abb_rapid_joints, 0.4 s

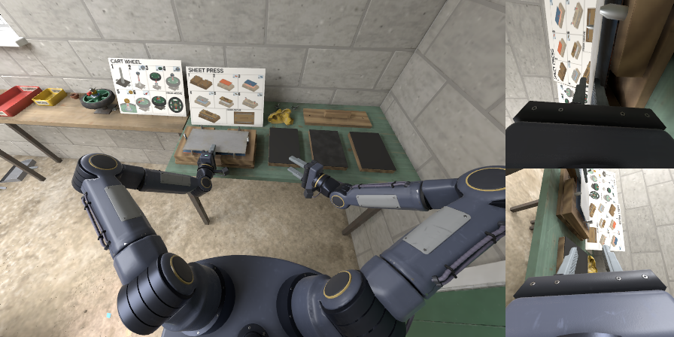R joints 42 50 30 119 -69 -40 86, 523 -113 133, 69 70 -18, 20 5 98, 46. L joints 41 67 32 108 -21 -65 45, 630 240 81, 100 0 -10, -10 0 -100, 13. Torso joints 514. Base. Camera 47 6 720, 60 5 -80, 8 -100 0
T_ROB_R: MoveAbsJ [41.9,49.9,29.8,119.4,-68.9,-39.6,86.2], vmax, fine, tool0;
T_ROB_R: g_MoveTo 46.0;
T_ROB_L: MoveAbsJ [41.3,67.3,32.5,107.8,-21.4,-64.9,45.4], vmax, fine, tool0;
T_ROB_L: g_MoveTo 12.9;
Set_torso [513.9];
Set_base [0.0,0.0,0.0];

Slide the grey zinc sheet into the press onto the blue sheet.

T_ROB_R: MoveAbsJ [37.1,41.6,27.1,123.3,-46.3,-32.2,83.8], vmax, fine, tool0;
T_ROB_R: g_MoveTo 69.8;
T_ROB_L: MoveAbsJ [43.4,66.6,31.8,113.1,-22.9,-68.7,44.9], vmax, fine, tool0;
T_ROB_L: g_MoveTo 12.8;
Set_base [-0.1,0.0,0.0];
